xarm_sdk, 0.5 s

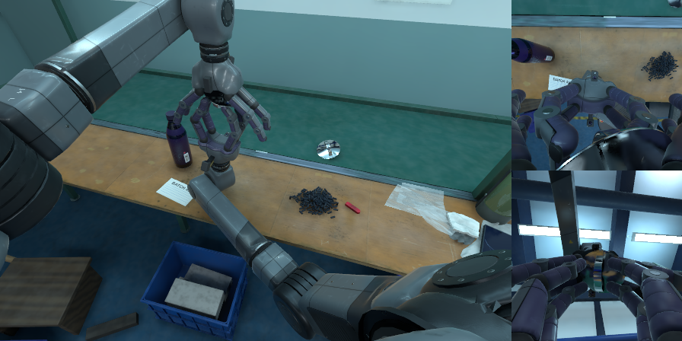R 644 -215 339, -8 -6 99, -76 -64 -10, 34, tips 22 -26 176, 22 27 177, -22 25 176, -22 -25 176. L 649 -217 267, 2 1 -100, -71 -70 -2, 151, tips 22 115 156, 22 -115 159, -22 -115 159, -22 116 159. Camera 123 -39 638, 64 -34 -69, -47 -88 0
right.set_servo_cartesian([644.2, -215.0, 338.8, -5.8, 0.3, 129.9])
right.set_gripper_position(189)
right.move_thumb(22.1, -25.8, 176.2)
right.move_index(22.1, 27.1, 176.6)
right.move_middle(-22.1, 24.9, 175.6)
right.move_ring(-22.1, -25.5, 175.6)
left.set_servo_cartesian([649.0, -216.9, 267.4, -178.9, -0.7, -45.3])
left.set_gripper_position(850)
left.move_thumb(22.4, 114.8, 155.6)
left.move_index(22.1, -115.5, 158.9)
left.move_middle(-22.1, -114.9, 159.2)
left.move_ring(-22.1, 116.1, 158.5)

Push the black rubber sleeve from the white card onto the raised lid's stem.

right.set_servo_cartesian([643.9, -215.9, 352.5, -4.2, 0.7, 129.8])
right.set_gripper_position(202)
right.move_thumb(22.1, -25.7, 176.2)
right.move_index(22.1, 29.2, 177.7)
right.move_middle(-22.1, 40.1, 181.0)
right.move_ring(-22.1, -25.0, 175.7)
left.set_servo_cartesian([651.6, -211.7, 274.3, -177.0, -0.1, -44.8])
left.move_thumb(21.4, 111.7, 158.7)
left.move_index(22.1, -116.4, 157.9)
left.move_middle(-22.1, -116.8, 157.7)
left.move_ring(-22.1, 116.3, 158.4)
